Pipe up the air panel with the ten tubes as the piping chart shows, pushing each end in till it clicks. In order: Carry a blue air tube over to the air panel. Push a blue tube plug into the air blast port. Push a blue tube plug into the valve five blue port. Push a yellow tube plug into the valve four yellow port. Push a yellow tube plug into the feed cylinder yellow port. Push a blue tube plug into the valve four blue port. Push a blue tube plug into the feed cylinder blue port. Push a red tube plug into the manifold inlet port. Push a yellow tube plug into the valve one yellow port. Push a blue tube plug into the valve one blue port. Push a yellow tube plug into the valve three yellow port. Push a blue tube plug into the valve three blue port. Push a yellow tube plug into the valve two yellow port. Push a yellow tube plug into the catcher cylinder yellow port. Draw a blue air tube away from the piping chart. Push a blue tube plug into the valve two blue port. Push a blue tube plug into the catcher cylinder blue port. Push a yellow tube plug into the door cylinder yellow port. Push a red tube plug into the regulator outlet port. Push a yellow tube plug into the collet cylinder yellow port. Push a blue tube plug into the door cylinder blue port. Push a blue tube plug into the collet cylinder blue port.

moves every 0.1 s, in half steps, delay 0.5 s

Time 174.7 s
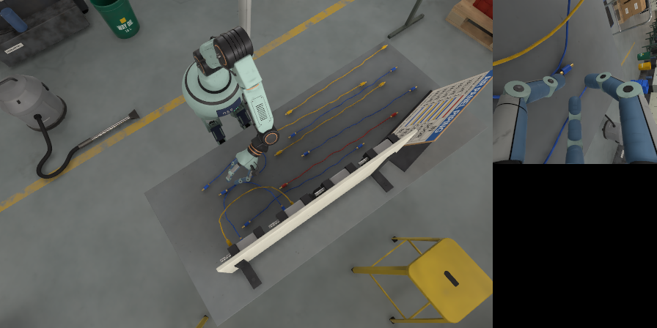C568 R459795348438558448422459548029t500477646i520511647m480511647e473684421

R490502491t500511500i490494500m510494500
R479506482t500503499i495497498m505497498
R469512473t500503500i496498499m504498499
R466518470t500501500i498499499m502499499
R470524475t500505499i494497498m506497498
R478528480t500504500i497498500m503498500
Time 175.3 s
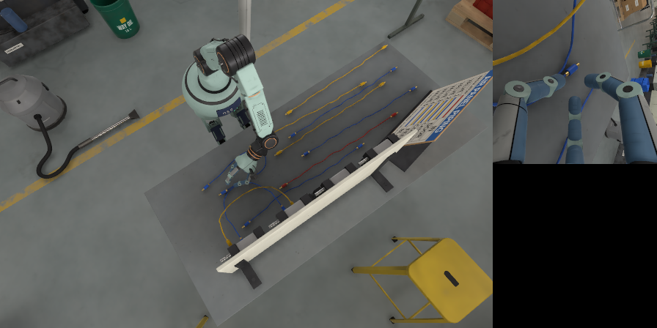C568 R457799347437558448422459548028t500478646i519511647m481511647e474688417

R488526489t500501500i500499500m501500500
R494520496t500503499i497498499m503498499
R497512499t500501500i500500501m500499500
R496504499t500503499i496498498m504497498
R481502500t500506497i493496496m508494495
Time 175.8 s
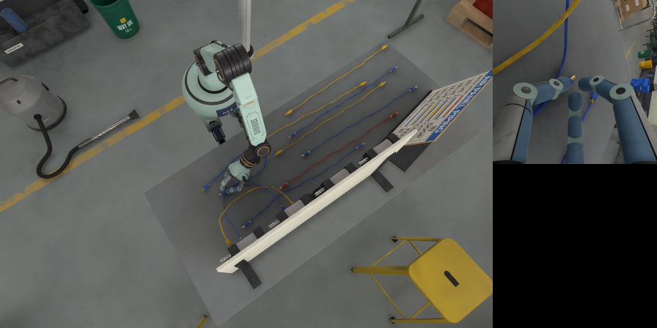C568 R449804340437558449423459549010t500486646i511506645m489506645e472691412

R464502500502500499500t500507497i491495495m509493495
R456502501i494497497
R458498502t500505498
R479484505t500501499i501501500m503495497
R501470510t500493501i509505502m494500500
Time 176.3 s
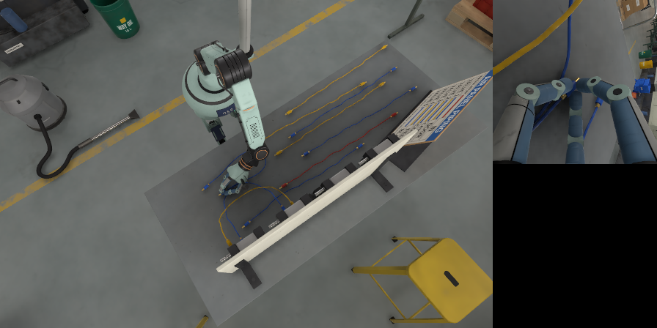C568 R448807339437558448422459548006t500488645i508505645m490507646e472694409

R525468523t500487502i514509504m488506502
R539478533t500488502i513508503
R538490529m492505502
R529498522
R515500514
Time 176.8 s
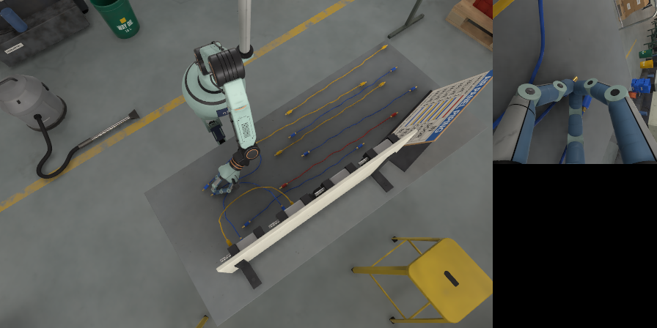C568 R439805340437559449422459548001t500490644i506503643m493505644e467692409

hold
hold
hold
R487504488500504500500
R477506478500510500500
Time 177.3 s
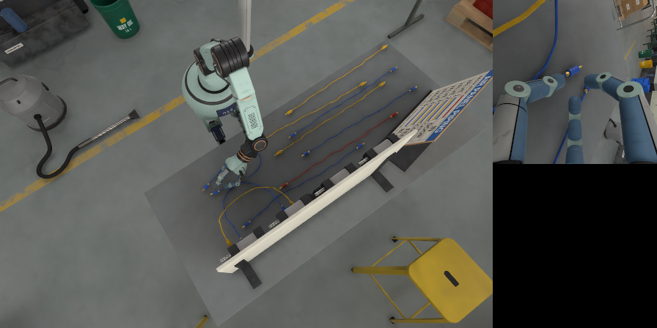C568 R447801347437559449422459548029t500477647i519511646m481511647e470688415

R474510473500516500500
R477514476500522500500
R477520478500520500500
R478526480498516501500
R485530486
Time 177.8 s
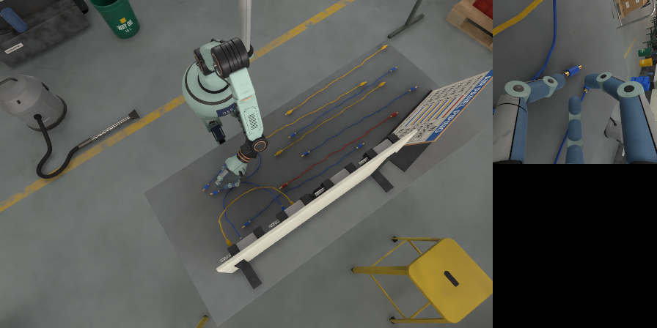C568 R446801345436559450424459550029t500477647i520512646m481511647e470688414

R494528494500502500500t500506500i495497500m506497500
R497522499t500510501i490494500m510493500
R496520501i490494500
R496516501t500496502i498499499m500495499
R494516502t500496500i497498497m502492496
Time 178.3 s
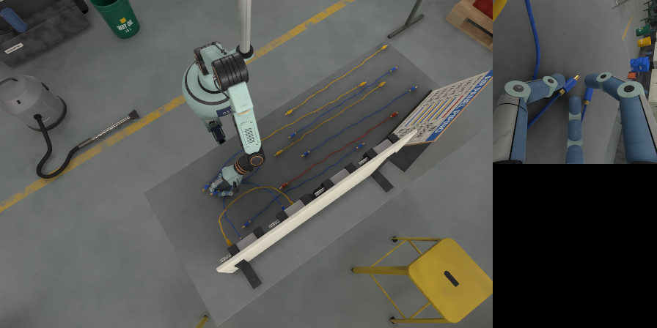C568 R439807339429559461433460562029t500477646i520512646m481511647e469695407

Rt500499498i494497494m506489493
Rt500504499i490494495m510487494
R497510503
R497508503m509488495
R497508503
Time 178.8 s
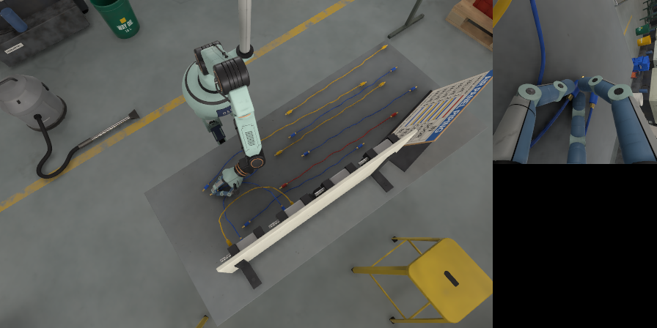C568 R440809339429558461433460562010t500491644i512507646m490513647e470698405

R496508501
R496508501
R496506501
R496502501
R496498501
R496490501i495498498
